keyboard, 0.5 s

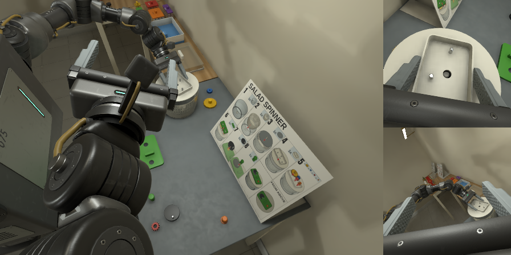R -95 216 290, -2 7 100, 95 31 0, 110. L -76 660 727, 46 64 -62, -80 0 -60, 83. Camera 818, -1 81 59, 100 2 0

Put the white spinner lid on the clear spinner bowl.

L> d2 f17 s1 k1 x10
